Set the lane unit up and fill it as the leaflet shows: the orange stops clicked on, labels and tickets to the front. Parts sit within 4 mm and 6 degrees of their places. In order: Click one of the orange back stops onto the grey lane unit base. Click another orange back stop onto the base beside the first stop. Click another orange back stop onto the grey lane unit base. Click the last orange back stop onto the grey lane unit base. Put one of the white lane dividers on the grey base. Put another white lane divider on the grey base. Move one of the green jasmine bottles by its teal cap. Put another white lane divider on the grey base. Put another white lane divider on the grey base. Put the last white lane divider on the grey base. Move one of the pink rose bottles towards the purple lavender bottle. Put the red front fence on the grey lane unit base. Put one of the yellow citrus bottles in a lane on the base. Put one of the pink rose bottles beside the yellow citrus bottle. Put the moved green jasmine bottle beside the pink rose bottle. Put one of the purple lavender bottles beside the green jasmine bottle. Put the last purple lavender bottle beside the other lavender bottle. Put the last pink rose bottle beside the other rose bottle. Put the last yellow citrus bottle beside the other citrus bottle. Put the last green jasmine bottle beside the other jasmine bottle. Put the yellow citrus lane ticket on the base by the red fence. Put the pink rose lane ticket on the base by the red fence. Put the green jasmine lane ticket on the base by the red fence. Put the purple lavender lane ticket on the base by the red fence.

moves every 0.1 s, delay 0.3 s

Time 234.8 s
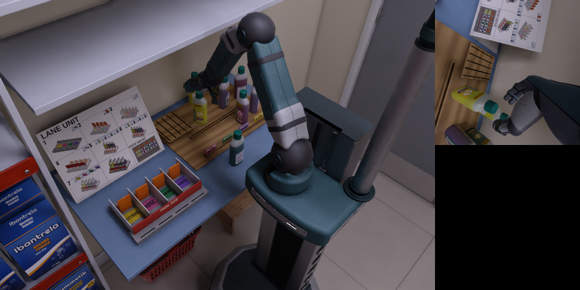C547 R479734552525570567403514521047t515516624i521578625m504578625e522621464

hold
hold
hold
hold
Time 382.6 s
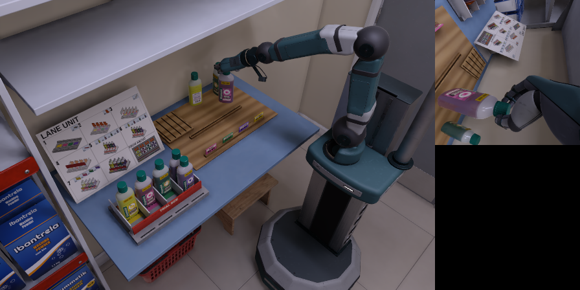C547 R506713554485568571402500480025t516525624i522566626m505566625e609639481

R480485440500486500500
R479486440500486500500
R477488440500486500500
R475490440500486500500
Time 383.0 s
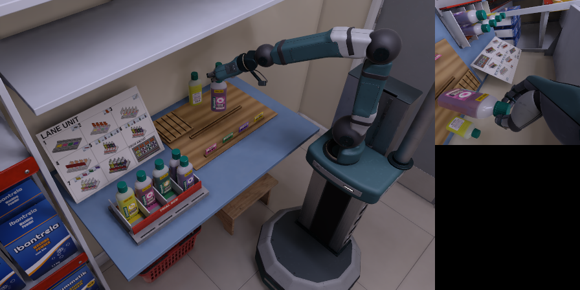C547 R498705531472568567407500462025t516525624i522566626m505566625e616639478

R474492441500486501500
R473493441500487501500
R471494442499487500500
R469496442500488500500
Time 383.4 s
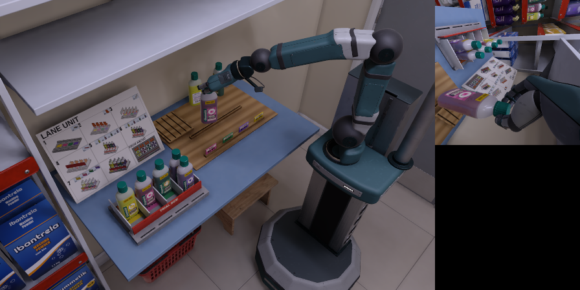C547 R488701507460568561417500445025t516525624i522566626m505566625e616639478

R468498443500488500500
R467499444500489501500
R466502445500490501500
R466506445500491501500
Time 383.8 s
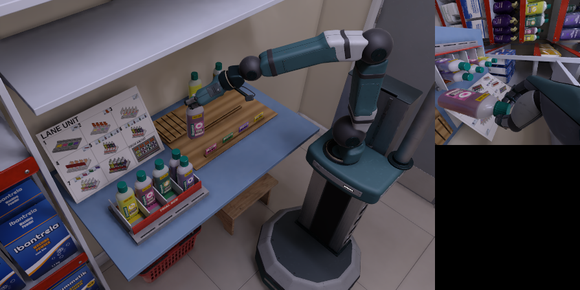C547 R477698485450568553428500431025t516525624i522566626m505566625e608639478

R465510447500491500500
R465515448500492501500
R466523451500493501500
R469530455500494501500
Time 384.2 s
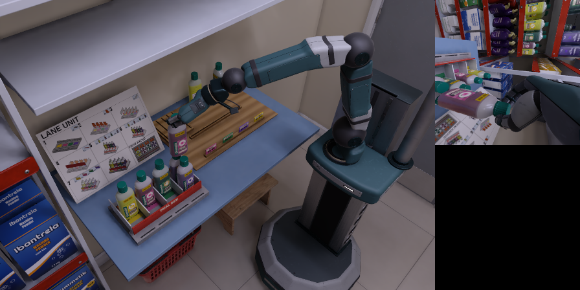C547 R463699463442568545438500421025t516525624i522566626m505566625e594641475

R474537462500495501500
R480541471500496501500
R488540481
R493535489
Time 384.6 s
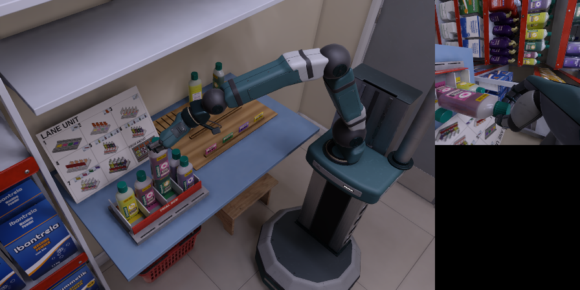C547 R449708444438568539447500415025t516525624i522566626m505566625e578648469

R498527495
R500519497500500500500
R500509499
hold
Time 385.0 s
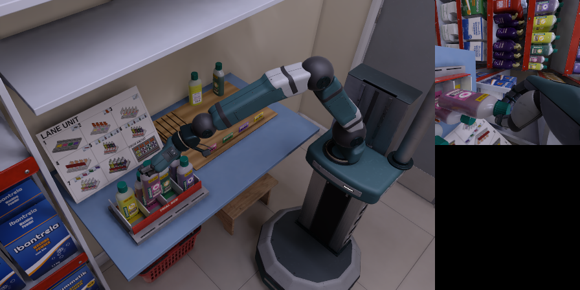C547 R442724435436568537450499413025t516525624i522566626m505566625e568654465

hold
R501499500
hold
hold
